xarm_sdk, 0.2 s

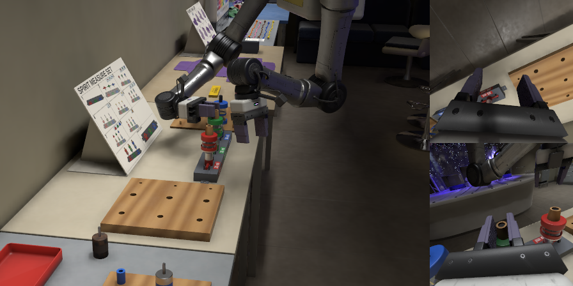R 335 33 164, -76 65 9, 65 76 0, 22. L 288 316 179, -11 18 -98, 84 54 0, 67. Base. Camera 695 1673 701, -20 -91 -36, -98 21 2
right.set_servo_cartesian([334.9, 33.4, 163.5, 2.8, -85.1, -43.3])
right.set_gripper_position(203)
left.set_servo_cartesian([287.8, 316.2, 178.6, 180.0, -12.1, 122.7])
left.set_gripper_position(605)
base.move(0.0, 0.0, 0.0)

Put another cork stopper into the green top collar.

right.set_servo_cartesian([334.5, 32.8, 163.6, 2.4, -85.3, -42.8])
right.set_gripper_position(357)
left.set_servo_cartesian([287.7, 316.3, 179.0, 180.0, -12.1, 122.7])
base.move(0.1, 0.1, 0.0)
